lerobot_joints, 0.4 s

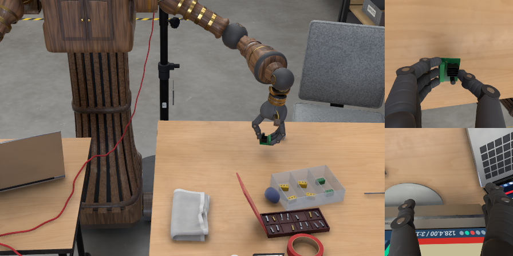R joints 47 22 58 16 -107 -102, 660 -452 115, 0 0 -100, 0 100 0, 126, tips 0 -75 145, 23 74 147, 0 74 147, -23 74 147. L joints 10 60 73 65 -94 66, 449 635 68, -2 -12 -99, -15 -98 12, 30, tips 0 24 144, 23 -22 146, 0 -24 147, -23 -23 147. Torso joints 709. Camera 1901 248 1085, -83 7 -56, 7 100 3
{"right_j1.pos": 47.1, "right_j2.pos": 22.4, "right_j3.pos": 58.1, "right_j4.pos": 15.7, "right_j5.pos": -106.8, "right_j6.pos": -102.1, "right_grip.pos": 100, "right_thumb_x.pos": 0.0, "right_thumb_y.pos": -75.3, "right_thumb_z.pos": 145.1, "right_index_x.pos": 23.0, "right_index_y.pos": 73.6, "right_index_z.pos": 146.7, "right_middle_x.pos": 0.0, "right_middle_y.pos": 73.6, "right_middle_z.pos": 146.7, "right_ring_x.pos": -23.0, "right_ring_y.pos": 73.6, "right_ring_z.pos": 146.7, "left_j1.pos": 9.7, "left_j2.pos": 60.1, "left_j3.pos": 72.6, "left_j4.pos": 64.9, "left_j5.pos": -93.6, "left_j6.pos": 66.3, "left_grip.pos": 23, "left_thumb_x.pos": 0.0, "left_thumb_y.pos": 23.7, "left_thumb_z.pos": 144.5, "left_index_x.pos": 23.0, "left_index_y.pos": -22.5, "left_index_z.pos": 146.3, "left_middle_x.pos": 0.0, "left_middle_y.pos": -23.7, "left_middle_z.pos": 146.6, "left_ring_x.pos": -23.0, "left_ring_y.pos": -23.2, "left_ring_z.pos": 146.5, "t1.pos": 708.7}

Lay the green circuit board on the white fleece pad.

{"right_j1.pos": 47.1, "right_j2.pos": 22.4, "right_j3.pos": 58.1, "right_j4.pos": 15.7, "right_j5.pos": -106.8, "right_j6.pos": -102.1, "right_grip.pos": 100, "right_thumb_x.pos": 0.0, "right_thumb_y.pos": -75.3, "right_thumb_z.pos": 145.1, "right_index_x.pos": 23.0, "right_index_y.pos": 73.6, "right_index_z.pos": 146.8, "right_middle_x.pos": 0.0, "right_middle_y.pos": 73.6, "right_middle_z.pos": 146.8, "right_ring_x.pos": -23.0, "right_ring_y.pos": 73.6, "right_ring_z.pos": 146.8, "left_j1.pos": 18.6, "left_j2.pos": 51.4, "left_j3.pos": 74.3, "left_j4.pos": 54.9, "left_j5.pos": -98.6, "left_j6.pos": 84.7, "left_grip.pos": 12, "left_thumb_x.pos": 0.0, "left_thumb_y.pos": 9.3, "left_thumb_z.pos": 139.9, "left_index_x.pos": 23.0, "left_index_y.pos": -15.1, "left_index_z.pos": 144.5, "left_middle_x.pos": 0.0, "left_middle_y.pos": -14.0, "left_middle_z.pos": 143.8, "left_ring_x.pos": -23.0, "left_ring_y.pos": -13.6, "left_ring_z.pos": 143.8, "t1.pos": 708.7}
